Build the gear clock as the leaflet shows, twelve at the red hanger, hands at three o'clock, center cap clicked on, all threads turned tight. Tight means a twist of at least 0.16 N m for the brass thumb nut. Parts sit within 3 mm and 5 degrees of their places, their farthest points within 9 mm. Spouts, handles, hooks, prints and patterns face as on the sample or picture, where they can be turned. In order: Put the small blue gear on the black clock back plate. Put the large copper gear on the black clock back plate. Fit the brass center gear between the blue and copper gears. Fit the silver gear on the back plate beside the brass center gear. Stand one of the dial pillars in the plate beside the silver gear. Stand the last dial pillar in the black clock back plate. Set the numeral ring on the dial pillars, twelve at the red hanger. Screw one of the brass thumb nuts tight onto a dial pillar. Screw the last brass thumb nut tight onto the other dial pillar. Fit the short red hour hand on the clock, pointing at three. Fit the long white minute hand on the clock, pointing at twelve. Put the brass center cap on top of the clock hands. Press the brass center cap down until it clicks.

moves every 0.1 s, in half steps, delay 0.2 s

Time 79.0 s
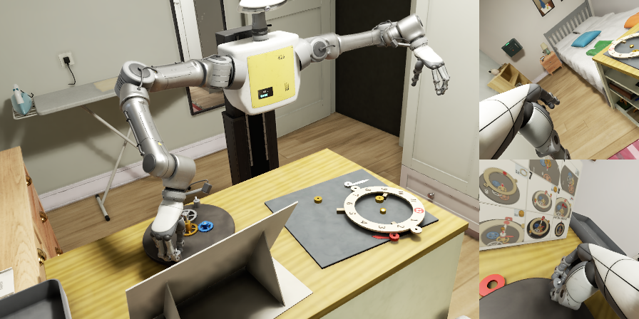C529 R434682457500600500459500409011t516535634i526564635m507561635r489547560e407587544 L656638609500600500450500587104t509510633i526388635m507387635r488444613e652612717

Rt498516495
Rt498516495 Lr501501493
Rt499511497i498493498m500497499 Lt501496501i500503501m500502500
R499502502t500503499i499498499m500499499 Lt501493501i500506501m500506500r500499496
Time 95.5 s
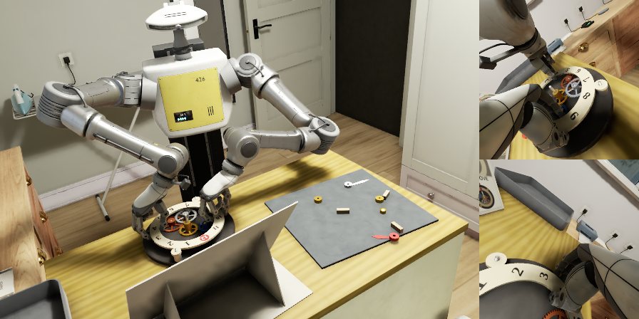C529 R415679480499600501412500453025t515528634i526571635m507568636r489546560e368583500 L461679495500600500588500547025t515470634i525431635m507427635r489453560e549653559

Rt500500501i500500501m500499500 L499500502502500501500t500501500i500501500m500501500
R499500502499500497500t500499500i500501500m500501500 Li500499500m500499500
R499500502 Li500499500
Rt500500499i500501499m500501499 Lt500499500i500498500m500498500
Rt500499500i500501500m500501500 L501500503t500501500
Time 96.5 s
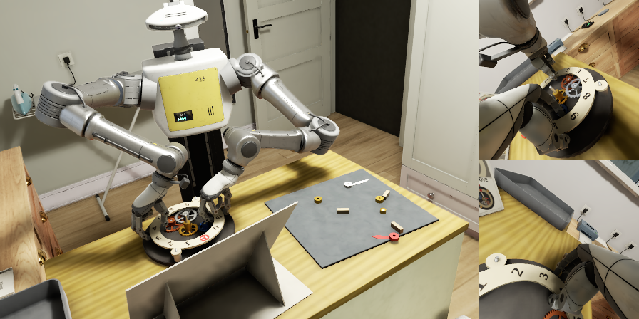C529 R415679480501600500412501453038t514522634i526577635m507576636r489545563e367583501 L461679495500600501588500547037t514476634i525424636m507421635r489454563e549653559

Rt500501500r500500504
R499488502500498500500 L502490501r501502504
R499468502 L504470502
R496448503500490500500r500500501 L522456504500496500500
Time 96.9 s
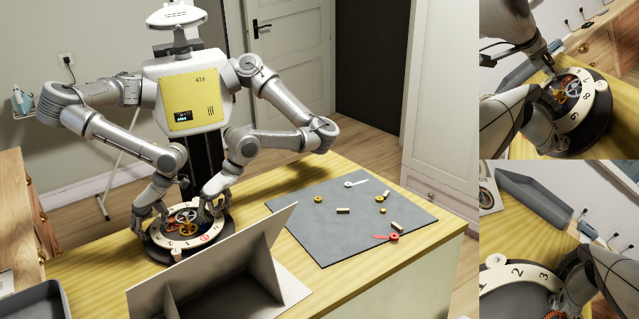C529 R415679480501600500412501453038t514523634i526578635m507578636r489543570e367582501 L461679495500600501588500547039t514477634i525422636m507421635r489456569e549653559

R494436504500478500500 L552458508500490500500
R489434504500470500500 L581470511500482500500
R486438502499466502500 L600484514500472500500
R479444501499464502500 L610494512500466500500
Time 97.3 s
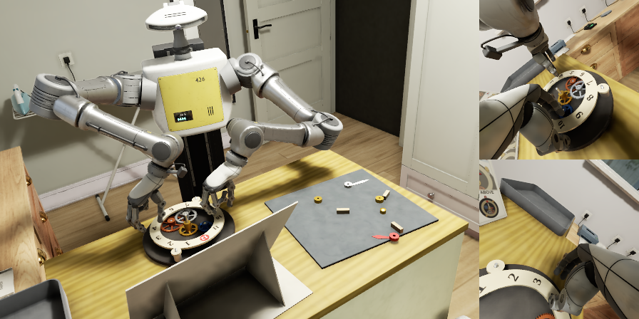C529 R414667480501600500418501443038t514523634i526578635m507578636r489543571e360574505 L469670496500600500586500551039t514477634i525422636m507422635r490457571e556648562

R473448500500464500500 L613500511500464500500
R467452499500464500500 L611502511501462498500
R462456499500464500500 L610502512501462498500
R458460499498462499500 L612502513501464498500
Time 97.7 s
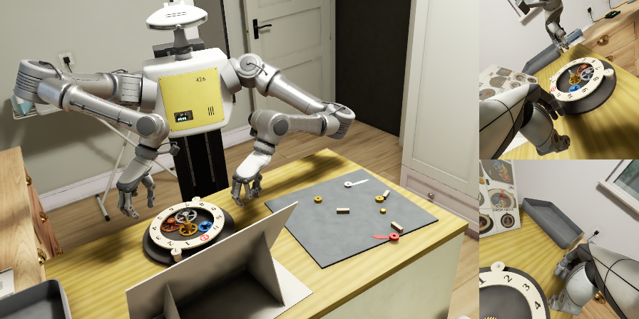C529 R409655480501600500435500424038t514523634i526578635m507578636r489543571e348566512 L492669498499600500570501571039t514477634i525422636m507422635r490457571e569647578

R453462499498464499500e419482556 L612502513501464498500
R449468499500464500500 L610502512501462498500
R447472498500464500500 L611502511500462500500
R445478497500464500500 L610502512500462500500
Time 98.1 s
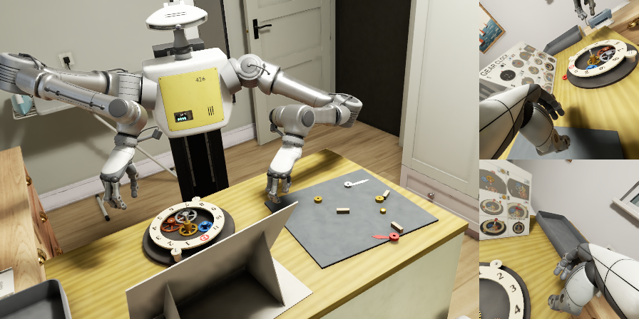C529 R400646479501600500458500409038t514523634i526578635m507578636r489543571e330563523 L516669500500600500549500587039t514477634i525422636m507422635r490457571e578644593

R443480498500464500500 L612502513499462497500
R443484498500464500500 L612502513499464497500
R441488497500464500500 L613500511501464498500
R441490497500464500500 L611502511501462498500
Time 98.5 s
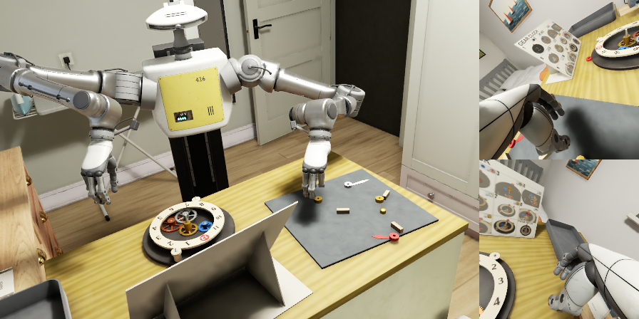C529 R389641478501600500484500401038t514523634i526578635m507578636r489543571e313567538 L540669503499600500522500597039t514477634i525422636m507422635r490457571e583640607

R441494497500464500500 L610504512501462498500
R441496497500466500500 L610508512501464498500
R443496498500468500500 L610512512499464497500
R447498498498476499500 L599526511499468497500
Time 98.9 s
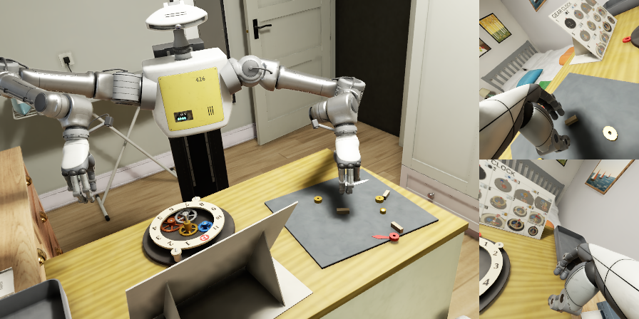C529 R376639478500600500511500401038t514523634i526578635m507578636r489543571e300573552 L564669505499600500495499600039t514477634i525422636m507422635r490457571e586636615

R452500498498484499500 L584542511501476498500
R464502500500492500500 L559550507500486500500
R482502500 L531552504498492499500
L510538503
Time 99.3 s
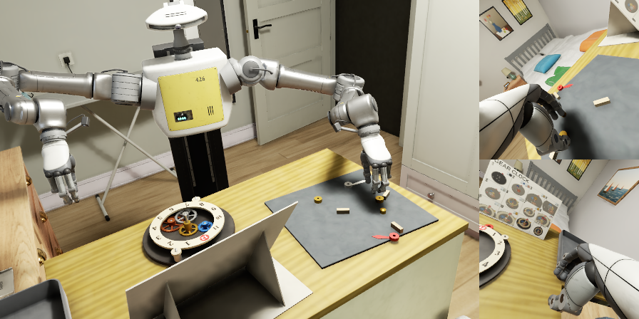C529 R365638477501600500526499403038t514523634i526578635m507578636r489543571e295577561 L584675507499600501475499597039t514477634i525422636m507422635r490457571e586638620

L500520500501500498500
hold
hold
hold
